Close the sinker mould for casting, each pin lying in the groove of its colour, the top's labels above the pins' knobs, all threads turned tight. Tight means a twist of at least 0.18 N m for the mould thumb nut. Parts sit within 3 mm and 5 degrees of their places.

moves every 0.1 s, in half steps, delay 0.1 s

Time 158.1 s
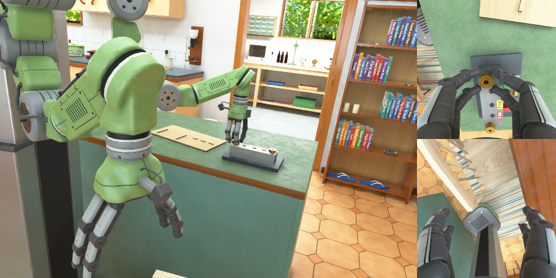C519 R477580338502600499428501431126t518426647i518574647m482574647r482426647e424546388 L535600528500600500539500592019t518518647i518482647m482482647r482518647e465554500

L497498500500380500500
L497500500500380500500
L500498500499382498500
L498498501499380498500
L497498500500380500500
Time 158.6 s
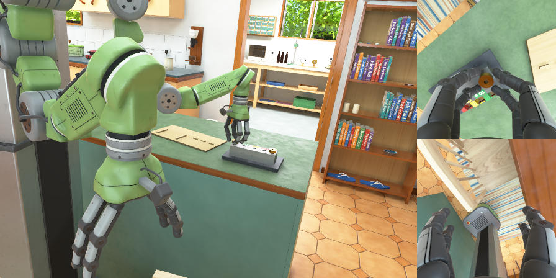C519 R477580338502600499428501431126t518426647i518574647m482574647r482426647e424546388 L535600528500600500438500579019t518518647i518482647m482482647r482518647e466557500

L497498500500380500500
L499498498500380500500
L498498501500380500500
L497498500500382500500
L497500500500380500500
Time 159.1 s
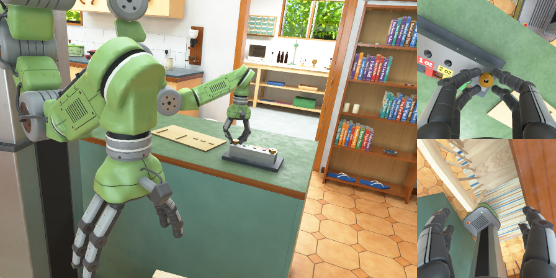C519 R477580338502600499428501431126t518426647i518574647m482574647r482426647e424546388 L535599528500600500401500484019t518518647i518482647m482482647r482518647e466559500

L499500498500380500500
L500500500500380500500
L499500498500388500500
L497500500500428500500
L497500500502470499500
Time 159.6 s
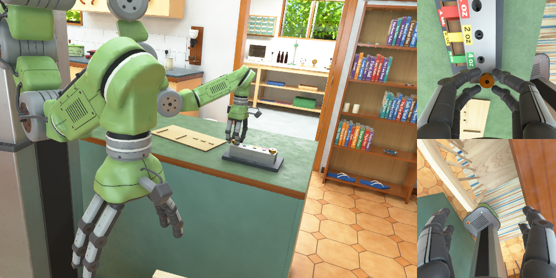C519 R477580338502600499428501431126t518426647i518574647m482574647r482426647e424546388 L535600528499600500460500408019t518518647i518482647m482482647r482518647e467560500

L498500501502494499500
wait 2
Lt500497500i500503500m500503500r500497500
Lt500494500i500505500m500506500r500495500
Li500505500r500495500
Lt500494500i500505500m500506500r500495500
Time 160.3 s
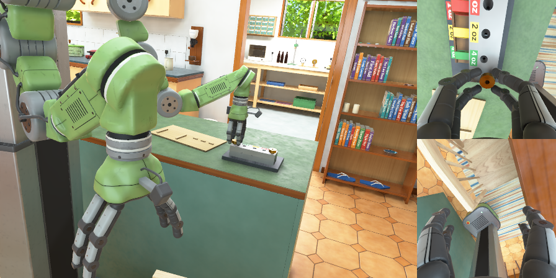C519 R477580338502600499428501431126t518426647i518574647m482574647r482426647e424546388 L535600528500600501466501406015t518515647i518484647m482485647r482516647e467560500

Lt500500499i500505500m500506500r500494500
L497498500i500505500m500506500r500495500
Li500506500m500506500r500494500
Lt500498499i500503498m500503498r500496498
Lt500493498i500509496m500508496r500491496
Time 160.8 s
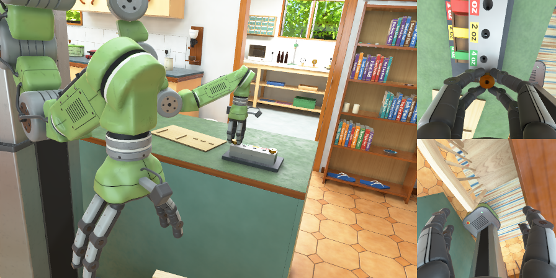C519 R477580338502600499428501431126t518426647i518574647m482574647r482426647e424546388 L535600528500600501466501406007t519513646i518490647m482492647r482510648e466560500

Lt500489496i500514492m500513492r500485492
L499498498500508500500t500488495i500516492m500515492r500484492
L499496498500548500500i500516492
L497496500499592498500
L497496500499618498500
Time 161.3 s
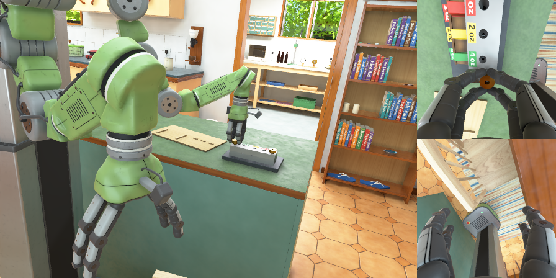C519 R477580338502600499428501431126t518426647i518574647m482574647r482426647e424546388 L535600528500600501454500411000t519508645i518492646m482495645r482507646e466560500

L496496498500622500500t499493497
L496496498500624500500
L496496498500622500500
L497496500500622500500
L496496501500622500500
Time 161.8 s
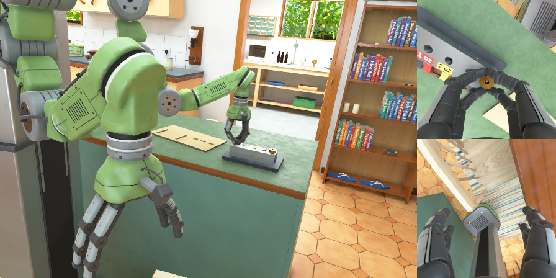C519 R477580338502600499428501431126t518426647i518574647m482574647r482426647e424546388 L535600528500600500400500507000t519507644i518492646m482495645r482507646e466559500

L496496501500624500500
L496496501502624499500
L496496501502622499500
L496496501500622500500
L497496503500622500500
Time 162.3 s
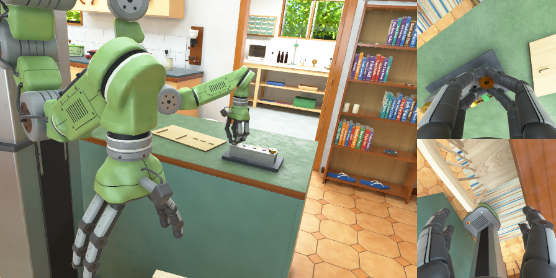C519 R477580338502600499428501431126t518426647i518574647m482574647r482426647e424546388 L535601528500600500460500592000t519506644i518493645m482495645r482507646e465557500

L497496503500624500500
L497494503502622499500
L497496503502622499500
L497496503502624499500
L497494503500624500500
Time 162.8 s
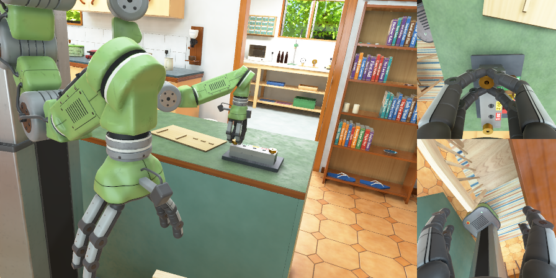C519 R477580338502600499428501431126t518426647i518574647m482574647r482426647e424546388 L535601527500600499554501584000t519506644i518493645m482495645r482507646e465555500

L497494503500624500500
L498494501502624499500
L500494503502622499500
L500494503502622499500
L500494503502622499500
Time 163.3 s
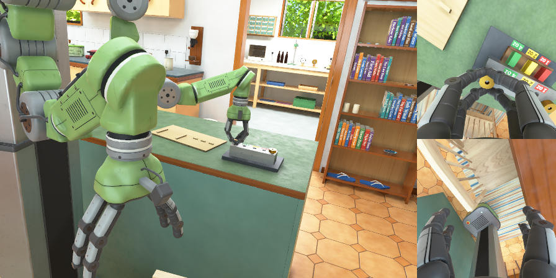C519 R477580338502600499428501431126t518426647i518574647m482574647r482426647e424546388 L535601527499600500600501492000t519506644i518493645m482498644r482505645e465552499

L498494501500624500500
L498494501500624500500
L500494500499624498500
L500494500499622498500
L500494500500616500500
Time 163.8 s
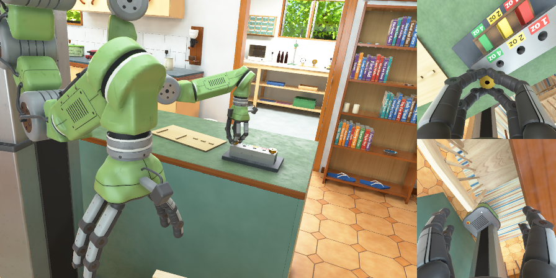C519 R477580338502600499428501431126t518426647i518574647m482574647r482426647e424546388 L535601528499600500539501408000t519506644i518493645m482498644r482505645e464548499

L499494498500576500500
hold
Lt499495498i500512495m500509496r500489495
Lt499496499i500510496m500507497r500492496
Lt499497499m500506497
Lt499500499i500505497m500502498r500497498
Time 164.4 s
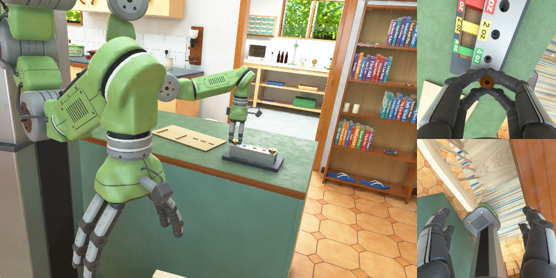C519 R477579338502600499428501431126t518426647i518574647m482574647r482426647e424546388 L535601528500600500485500401000t519507645i518493646m482497645r482505645e464546499

Lt499506501i500496500m500492501r500505501
L499492498t499510502i500490501m500486502r500511502
L499492498500492500500t499511502i500489501m500485502r500512501
L497494500500452500500t499509501i500491501m500487501r500512501
L497500500500408500500t500503500i500496500m500495500r500507500
L497500500500384500500i500499500m500499500r500501500
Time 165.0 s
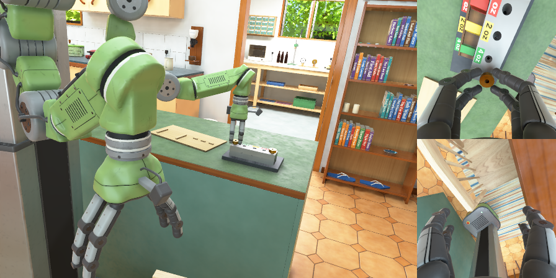C519 R477580338502600499428501431126t518426647i518574647m482574647r482426647e424546388 L535599528500600500507500400021t518519647i518482647m482482647r482518647e464547499

L497500500500378500500t500499500i500501500
L497498500500376500500t500499500m500501500
L497500500500376500500
L497500500500378500500
L497498500500378500500
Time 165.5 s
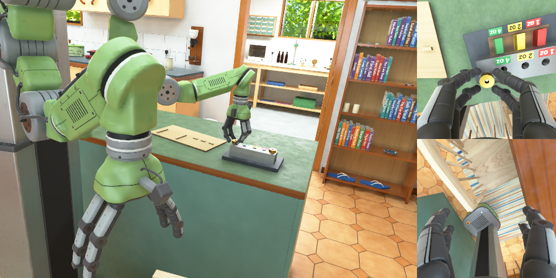C519 R477580338502600499428501431126t518426647i518574647m482574647r482426647e424546388 L535600528500600500586500450020t518518647i518482647m482482647r482518646e464550499

L497498500500376500500
L500498500500376500500
L499500498500376500500
L499498498500376500500
L497500500500378500500
